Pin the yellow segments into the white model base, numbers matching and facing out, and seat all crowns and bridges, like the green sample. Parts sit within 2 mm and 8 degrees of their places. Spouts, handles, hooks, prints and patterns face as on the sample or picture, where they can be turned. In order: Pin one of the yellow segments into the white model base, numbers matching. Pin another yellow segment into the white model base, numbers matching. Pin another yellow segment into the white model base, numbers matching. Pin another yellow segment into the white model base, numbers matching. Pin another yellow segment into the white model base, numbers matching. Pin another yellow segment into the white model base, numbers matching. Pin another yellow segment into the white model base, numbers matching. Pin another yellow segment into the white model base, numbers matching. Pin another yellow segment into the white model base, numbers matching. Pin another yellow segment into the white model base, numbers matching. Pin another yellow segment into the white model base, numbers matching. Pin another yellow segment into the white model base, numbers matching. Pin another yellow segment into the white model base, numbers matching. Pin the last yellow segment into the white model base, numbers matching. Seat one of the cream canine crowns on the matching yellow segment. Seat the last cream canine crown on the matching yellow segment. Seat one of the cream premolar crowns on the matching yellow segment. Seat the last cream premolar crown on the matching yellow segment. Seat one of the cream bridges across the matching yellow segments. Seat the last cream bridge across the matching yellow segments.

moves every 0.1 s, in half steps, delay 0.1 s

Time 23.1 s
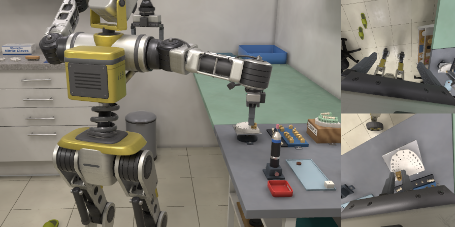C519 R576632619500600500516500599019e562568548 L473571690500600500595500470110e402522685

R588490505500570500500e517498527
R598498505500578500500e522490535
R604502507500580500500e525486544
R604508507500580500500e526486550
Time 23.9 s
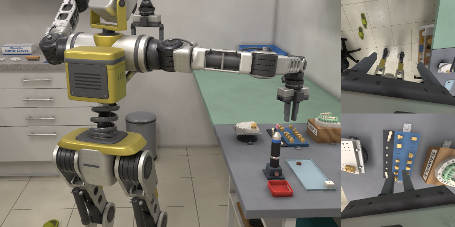C519 R615632622499600500596501530022e571564567 L473571690500600500595500470110e402523685

R527540501501530498500
R508530500501510498500
R500516500
hold
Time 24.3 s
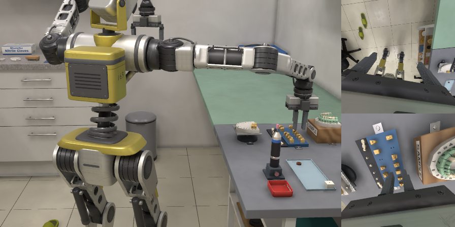C519 R622640623500600500600500504022e573563575 L473571690500600500595500470110e402523685

hold
R500516500
R500530500
R500530500
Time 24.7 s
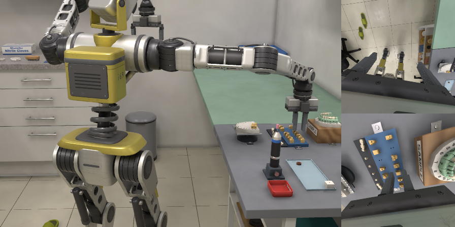C519 R622642623500600500600500504022e573563575 L473571690500600500595500470110e402523685

R500520500
R500510500
hold
hold
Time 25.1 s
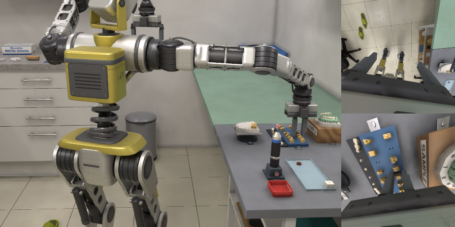C519 R622647623500600500600500504022e573564578 L473571690500600500595500470110e402523685

R500500500500500500494
hold
R500500500500500500494
hold
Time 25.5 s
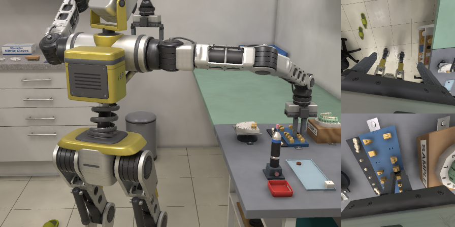C519 R622647623500600500600500504014e573564578 L473571690500600500595500470110e402523685

hold
hold
R500482500500500500495
R498462499500496500500
R485438500500474500500
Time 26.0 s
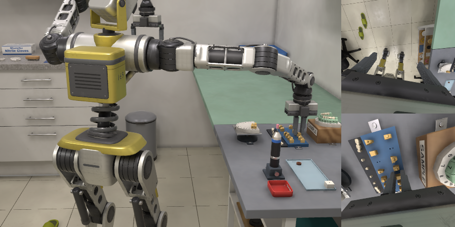C519 R622644623500600500600500504014e573563577 L474571690500600500595500470110e402523685

R467422499500448500500
R436424498500434500500
R408438496499426502500
R389464495498424501500
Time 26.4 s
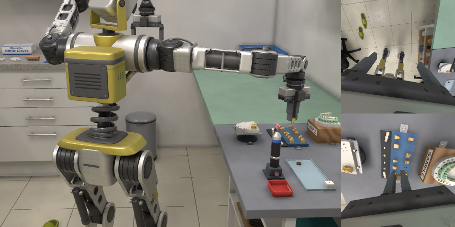C519 R612629622501600501590499543014e571564566 L473571690500600500595500470110e402523685

R382486493498424501500e471520445
R377498494499422502500e472516449
R379504497501424502500e475512460
R394510494499434502500
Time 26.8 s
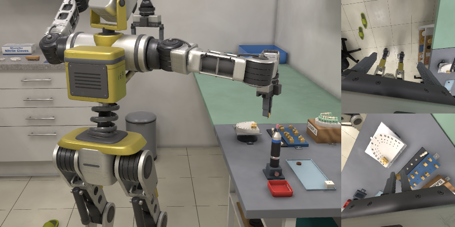C519 R586625621501600500552499586014e565567553 L473571690500600500595500470110e402522685

R416516496499448502500
R451528497499470504500
R484534500
R498530499499498502500
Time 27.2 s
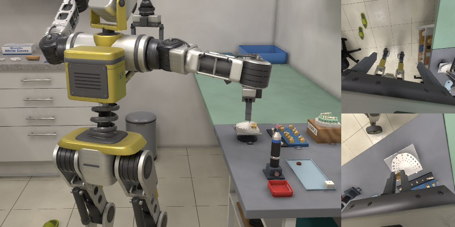C519 R572630620500600500522500597014e562568548 L473571690500600500595500470110e402522685

R500520500
R500510500
hold
hold
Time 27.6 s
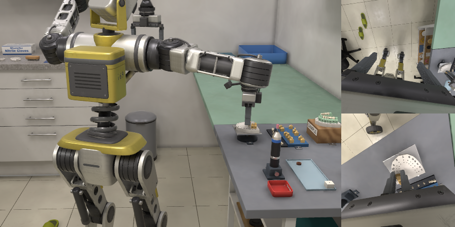C519 R572633620500600500522500598014e562567549 L473571690500600500595500470110e402522685

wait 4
R502500501
R504500501
hold
hold
hold
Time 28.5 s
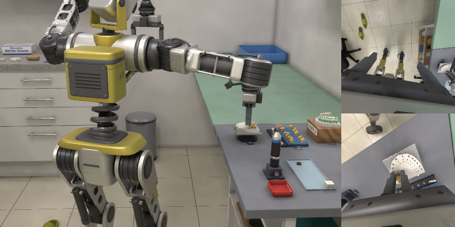C519 R572633620500600500522500598014e562567549 L473571690500600500595500470110e402522685

R501502498
hold
hold
R500500500
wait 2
R500504500
R500508500
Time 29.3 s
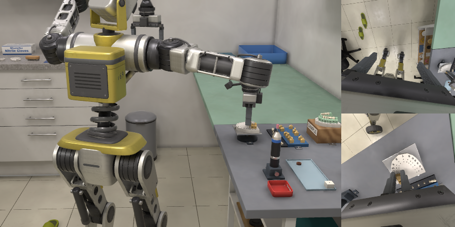C519 R572634620500600500522500598014e562567549 L473571690500600500595500470110e402522685

R500508500
hold
hold
R500508500
R500514500
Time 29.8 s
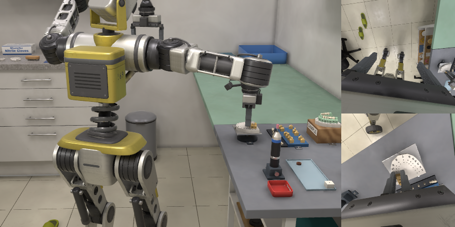C519 R572635620500600500522500598014e562567549 L473571690500600500595500470110e402522685

R500518500
R500518500
R500514500500500500500
R500510500
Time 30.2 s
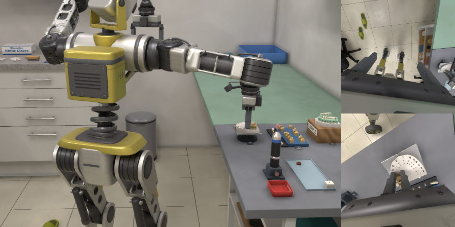C519 R572636620500600500522500598014e563567550 L473571690500600500595500470110e402522685

R500504500
R500500500
hold
hold
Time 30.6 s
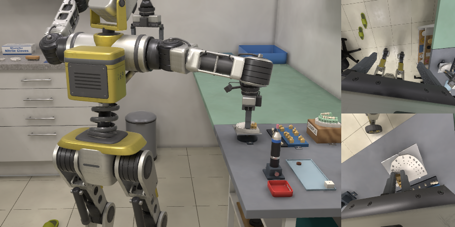C519 R572637620500600500522500598014e563567550 L473571690500600500595500470110e402523685

R500500500500500500510
R500500500500500500505
hold
hold
